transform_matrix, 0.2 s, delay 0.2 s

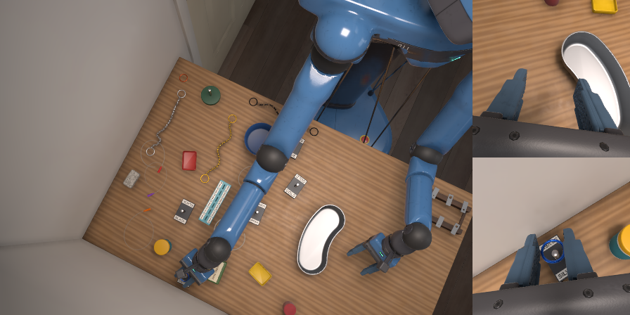R 731 -578 115, 50 -48 -72, -69 -72 1, 31. L 621 -32 148, 42 -50 -76, -76 -65 0, 60. Base. Camera 540 -410 1526, -15 -3 -99, -10 100 -1
right matrix: 0.525 -0.692 0.496 0.731 -0.497 -0.722 -0.481 -0.578 0.691 0.006 -0.723 0.115; gripper: 0.031
left matrix: 0.490 -0.763 0.421 0.621 -0.581 -0.646 -0.496 -0.032 0.650 -0.002 -0.760 0.148; gripper: 0.060
base: 0.000 0.000 0.000

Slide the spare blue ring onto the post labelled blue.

right matrix: 0.525 -0.702 0.482 0.693 -0.515 -0.712 -0.477 -0.533 0.678 0.002 -0.735 0.142; gripper: 0.019
left matrix: 0.491 -0.763 0.420 0.621 -0.581 -0.646 -0.495 -0.032 0.649 -0.002 -0.761 0.148
